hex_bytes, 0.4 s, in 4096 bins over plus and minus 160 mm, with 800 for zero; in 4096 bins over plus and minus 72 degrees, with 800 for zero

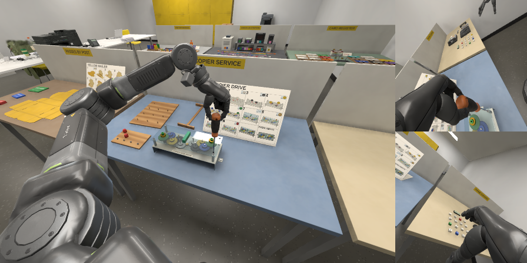R 565 367 -19, 24 91 35, 51 -42 75, 96, tips 15 -12 123, 21 106 124, 4 106 125, -13 107 122, -28 104 102. L 61 297 432, 0 100 1, -100 0 4, 12, tips 15 -26 124, 15 -61 125, 7 -45 62, -11 -43 56, -22 -42 51. Base. Head 37 38. Camera 589, -2 64 77, 100 3 0

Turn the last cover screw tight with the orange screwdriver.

8008078088008008000008008008008008008008008008008008008008008008007F87F97D2803804848FFF800800800800800800800800800800800800800800800800800800800800
